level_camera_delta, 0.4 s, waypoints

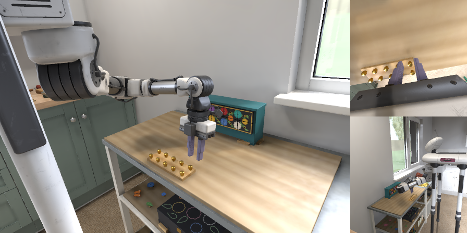R 37 358 560, -12 99 -11, 70 0 -72, 28. Base. Camera 427, -3 36 93, 100 8 0

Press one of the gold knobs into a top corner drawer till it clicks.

R486500479485499515500 B500500500
